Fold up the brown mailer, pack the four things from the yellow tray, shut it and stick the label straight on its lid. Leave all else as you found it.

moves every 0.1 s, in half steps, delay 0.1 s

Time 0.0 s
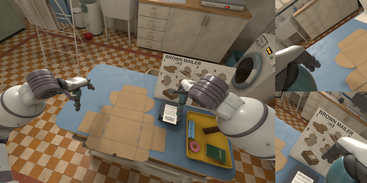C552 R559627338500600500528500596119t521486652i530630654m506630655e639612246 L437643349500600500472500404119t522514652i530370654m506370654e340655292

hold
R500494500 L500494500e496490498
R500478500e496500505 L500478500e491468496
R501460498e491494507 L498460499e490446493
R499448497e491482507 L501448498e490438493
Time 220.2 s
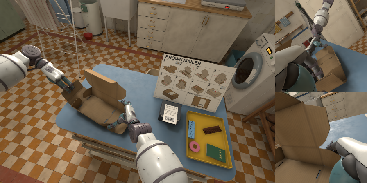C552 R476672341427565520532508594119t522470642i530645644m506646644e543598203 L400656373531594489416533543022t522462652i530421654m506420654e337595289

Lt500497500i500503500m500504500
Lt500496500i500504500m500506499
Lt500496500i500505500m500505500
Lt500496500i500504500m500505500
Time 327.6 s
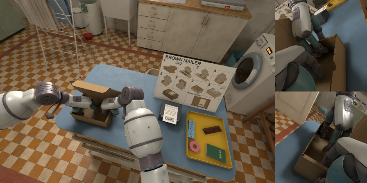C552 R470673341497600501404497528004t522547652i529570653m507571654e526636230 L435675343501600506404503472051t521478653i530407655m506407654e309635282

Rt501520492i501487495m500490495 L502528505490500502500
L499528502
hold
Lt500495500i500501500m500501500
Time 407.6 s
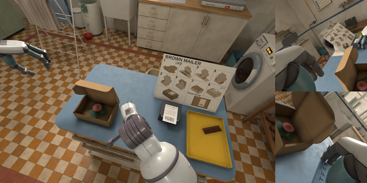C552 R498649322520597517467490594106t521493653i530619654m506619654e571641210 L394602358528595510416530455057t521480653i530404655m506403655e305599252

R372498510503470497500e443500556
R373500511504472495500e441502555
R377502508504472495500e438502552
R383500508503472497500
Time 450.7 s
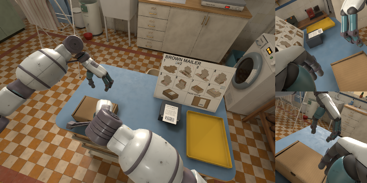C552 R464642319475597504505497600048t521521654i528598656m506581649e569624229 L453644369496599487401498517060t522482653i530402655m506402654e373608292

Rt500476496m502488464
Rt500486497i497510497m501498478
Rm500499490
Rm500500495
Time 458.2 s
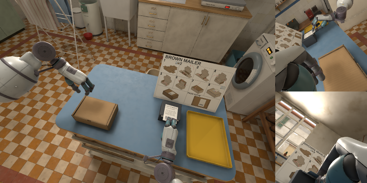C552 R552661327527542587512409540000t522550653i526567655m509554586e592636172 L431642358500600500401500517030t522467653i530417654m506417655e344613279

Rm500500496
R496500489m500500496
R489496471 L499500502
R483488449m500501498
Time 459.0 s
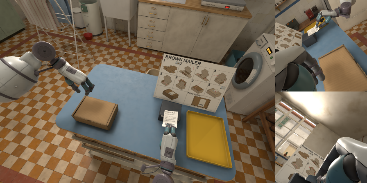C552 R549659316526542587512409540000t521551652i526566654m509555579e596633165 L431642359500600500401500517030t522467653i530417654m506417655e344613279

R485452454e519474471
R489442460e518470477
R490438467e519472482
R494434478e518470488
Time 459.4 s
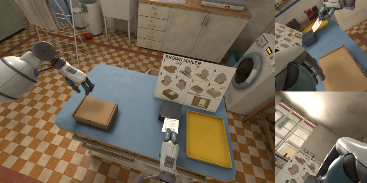C552 R545648305526542587512409540000t521551652i526565654m509555579e600628159 L431643359500600500401500517030t522467653i530417654m506417655e344613279

R496432485e518472495
R476444500e503494514
R436472518501500503500e475538543
R402494536502500505500e448572569
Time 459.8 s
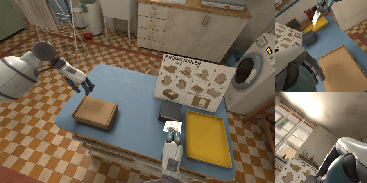C552 R544636301526542587512409540000t521551652i526565654m509555579e603623158 L431642359500600500401500517030t522467653i530417654m506417655e344613279

R383502543502500505500t503511496i501488496m500501499e432584582
R379500543502500505500e423582587
R378500541e417578586
R378500541502498505500e411572586
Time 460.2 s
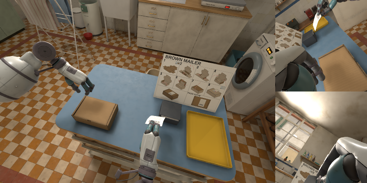C552 R521634310525542587515409539000t521550652i525565654m509556579e590639174 L431643359500600500401500517030t522467653i530417654m506417655e344613279

R377498543502498505500e405562583
R377500543502498505500e401554582
R377500543500500504500e399546578
R378500541500498504500e396542575
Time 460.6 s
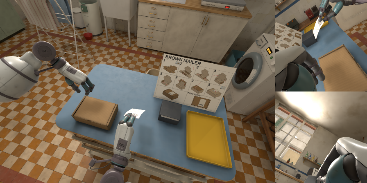C552 R499634317523542588518409538000t521550652i525565654m509556578e571652192 L431642359500600500401500517030t522467653i530417654m506417655e344613279

R378498541502498505500e393534571
R380502540502498505500e393528567
R382498541502500505500e392518564
R390500537500498504500e399512557
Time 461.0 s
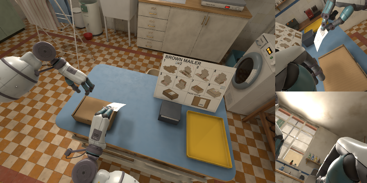C552 R470634327521541588521410537000t521550652i525565654m509556578e548660207 L431643359500600500401500517030t522467653i530417654m506417655e344613279

R401500533500498504500e410506546
R431500523e436502531
R467498510
hold
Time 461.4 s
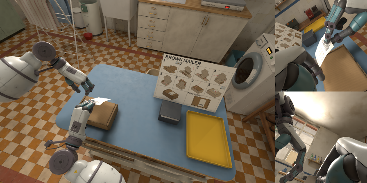C552 R450634335520542589523410537000t521550652i525565654m509556578e530661217 L431642359500600500401500517030t522467653i530417654m506417655e344613279

hold
R502500501
R499508502502500505500
R499522502502500510500
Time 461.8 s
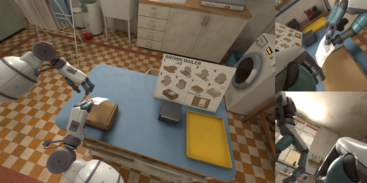C552 R450634335520542589523410537000t521550652i525565654m509556578e529661217 L431642359500600500401500517030t522467653i530417654m506417655e344613279

R500532500503500512500t505512496i502490496
R503534499504500515500
R503534499506502516500
R502534501504502515500e490510489
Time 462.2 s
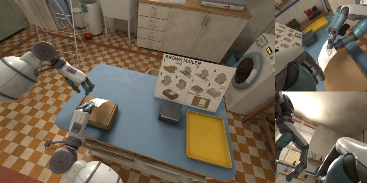C552 R449640335516541590531412535000t521550652i525565654m509556578e527664214 L431643359500600500401500517030t522467653i530417654m506417655e344613279

R497526501503500512500
hold
R500504500
hold
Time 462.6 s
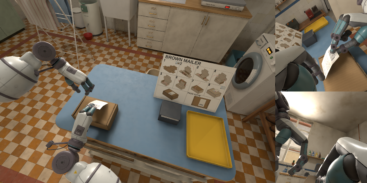C552 R449645335513540591538414533000t522550652i526565654m509556578e526666212 L431643359500600500401500517030t522467653i530417654m506417655e344613279

hold
hold
R498504499500502500500 L512506498
R498510499500504500500 L526510496
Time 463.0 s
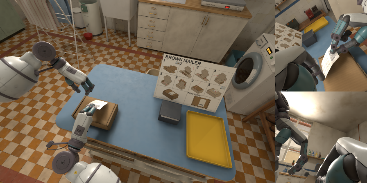C552 R449645335513540591538414533000t522550652i526565654m509556578e526666212 L431643359500600500401500517030t522467653i530417654m506417655e344613279

R498514499 L535514494
R501514498500502500500 L540514493
R500514496 L544518493
R499514493 L547520492
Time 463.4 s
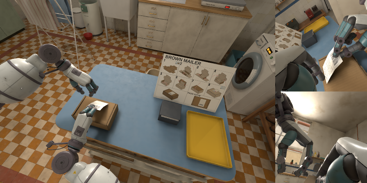C552 R449647335515540590539414532000t522550652i526565654m509556578e524666211 L437645358500600500401500517030t522467653i530417654m506417655e347615280

R498516490 L545520491
R496518489 L542520488
R496520489 L536522487
R497518492 L532522486
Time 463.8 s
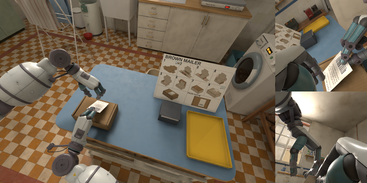C552 R449650333515540590539414532000t522550652i526565654m509556578e524668209 L447649356500600500401500517030t522467653i530417654m506417655e352617281

R499518493e503502497 L528522486
R499518493e503500497 L523520486
L520518489
L517516490
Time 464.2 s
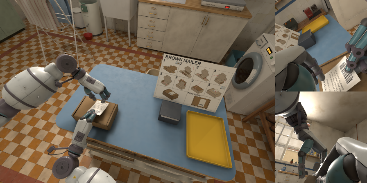C552 R448654332515540590539414532000t522550652i526565654m509556578e524668208 L452653353500600500401500517030t522467653i530417654m506417655e355620280

L509520493
L503522497
L500520500
L500518500
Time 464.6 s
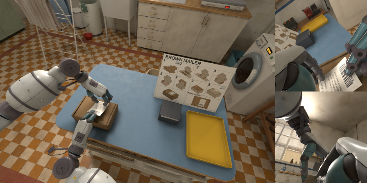C552 R448655331515540590539414532000t522550652i526565654m509556578e524668208 L455657351500600500401500517030t522467653i530417654m506417655e356622280

L500512500
L500506500
L500506500
Lt499500500
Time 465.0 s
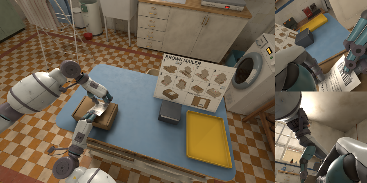C552 R448655331515540590539414532000t522550652i526565654m509556578e524668208 L455659351500600500401500517030t522467653i530417654m506417655e356623279

hold
R500500500
Rt504510497i501493497
Rt501503499i500498499
Rt500499500i500501500
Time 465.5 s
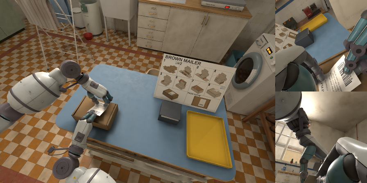C552 R448655331515540590539414532000t522550652i526565654m509556578e524668208 L455659351500600500401500517030t522467653i530417654m506417654e356623279

hold
Rt500499500 Lm500499500
Rt500499500i500501500
Rt500497500i499503500
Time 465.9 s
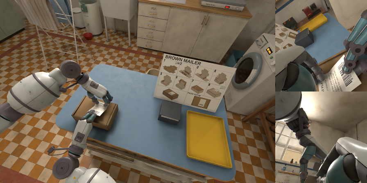C552 R448655331515540590539414532000t521548653i526566654m509556578e524668208 L455659351500600500401500517030t522467653i530417654m506417654e356623279

Rt501492500i499508500m500499504
Rt501489500i499509500m500498509
Rt501489501i499507501m500499505
Rt501492501i499504501m500498506
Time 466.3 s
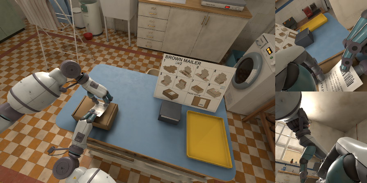C552 R448655331515540590539414532002t521541652i525573654m509555583e524668208 L455659351500600500401500517030t521467653i530417654m506417654e356623279

Rm500498505
Rt503497500
Rt503499500m500500503
Rm500501502
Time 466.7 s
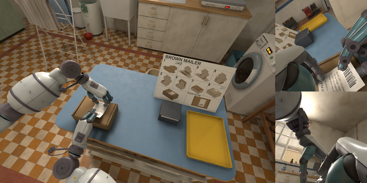C552 R448655331515540590539414532010t520534653i524577655m509552590e524668208 L455659351500600500401500517030t521467653i530417654m506417654e356623279

Rt504501501
Rm500501502
Rt504502501m500501501 Lt499500499
hold
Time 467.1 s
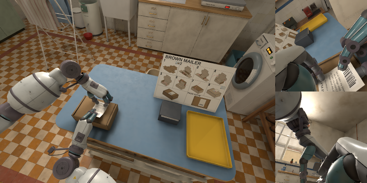C552 R448655331515540590539414532009t521536653i524577655m509553592e524668208 L455659351500600500401500517030t521467653i530417654m506417654e356623279

R495502491t503501500
R493500482
R491498470t500501500 Lt501497500i500501500m500501500
R489494460t498502500 L498502499t501493499i500504499
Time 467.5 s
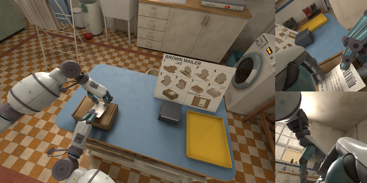C552 R448655329515540590539414532008t524537654i524577655m509554593e524669207 L455660351500600500401500517030t521467652i530417654m506417654e356623279

R485486448e501510478 L498492495t501490498i500506498m500503499
R486472437e503510477 L495480487t501493499i500504499
R495452430e510508476 L491472470t500506502i500496502m500499501
R508438427e517508475 L487478455i500494502
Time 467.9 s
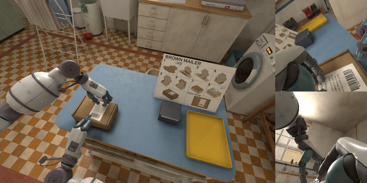C552 R445652321515540590539414532006t522539654i524577655m509554593e525671202 L455659351500600500401500517019t522460651i530422653m506419653e355623279

R518430438e523502482 L487498455m500498501
R523436451e523500488 L490518463m500499500
R524446465e518498493 L494528480
R520456474e515498496 L499528493
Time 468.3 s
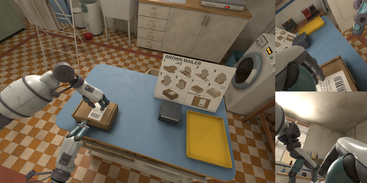C552 R447638306515540590539414532006t522539654i524577655m509554593e529672198 L452656341500600501401500517030t522467653i530417655m506417655e348624275

R513474486 L500518500
R505490493 L500506500
L499492497
L497478492
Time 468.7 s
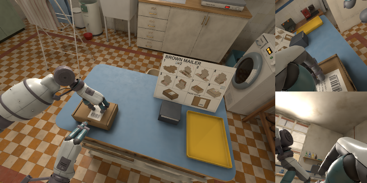C552 R450632302515540590539414532006t522539654i524577655m509554593e531671197 L452660341500600500401500517030t522467653i530417655m506417654e347625274

L492472477e477486497
L489480460
R500500500 L488500458
L491516466
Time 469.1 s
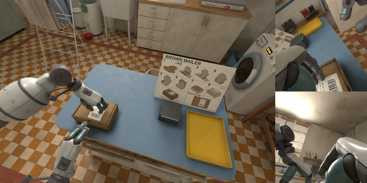C552 R450632302515540590539414532006t522539654i524577655m509554593e531672197 L451656336500600500401500517030t521467653i530417655m506417654e343624273

L494528480
L499526493
L500518500
L500508500
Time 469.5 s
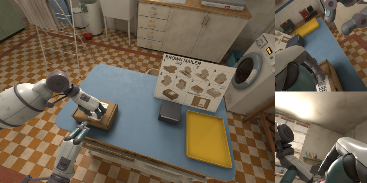C552 R450632302515540590539414532006t522539654i524577655m509554593e531672197 L449659331500600500401500517030t521467653i530417655m506417654e340626269

hold
L500502500
L501488503
L501468503
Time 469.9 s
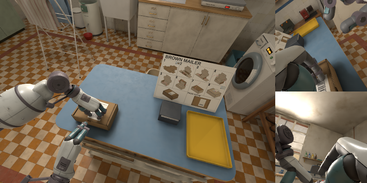C552 R450632302515540590539414532006t522539654i524577655m509554593e531672197 L449660331500600500401500517030t521467653i530417655m506417654e340626269

L502440505
L498424504500498500500
L479416498502482494500
L457420488504464491500
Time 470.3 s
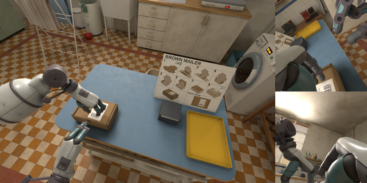C552 R450632302515540590539413532006t522539654i524577655m509554593e531672197 L449650332500600500401500517030t521467653i530417655m506417654e340622272

L444424482507456488500
L449428482506458487500
L458440486505464489500e431468457
L470454489504472491500e445470465
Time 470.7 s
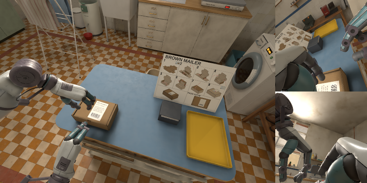C552 R450632302515540591539413532006t522539654i524577655m509554593e531671197 L440634329507600505401507489030t521467653i530417655m506417654e325617264

L483474495502484494500
hold
hold
L502500501500500500500
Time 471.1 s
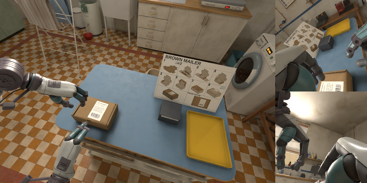C552 R450632302515540590539414532006t522539654i524577655m509554593e531671197 L436627328510599508404512476030t521467653i530417655m506417654e318613259

L500500500
hold
hold
hold
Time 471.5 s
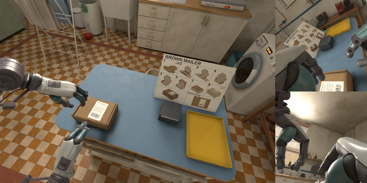C552 R450632302515540590539414532006t522539654i524577655m509554593e531671197 L436627328510599508404512476030t521467653i530417655m506417654e318613259

R501500498 L497502501
hold
hold
hold
hold
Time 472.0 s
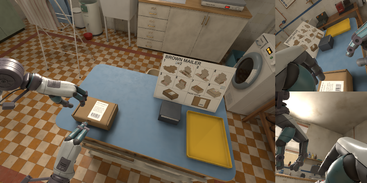C552 R450632302515540590539414532006t522539654i524577655m509554593e531671197 L436628328510599508404512476030t521467653i530417655m506417654e318613259

hold
hold
hold
hold
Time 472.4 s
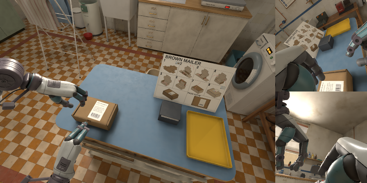C552 R450632302515540590539414532006t522539654i524577655m509554593e531671197 L436628328510599508404512476030t521467653i530417655m506417654e318613259

hold
hold
hold
hold
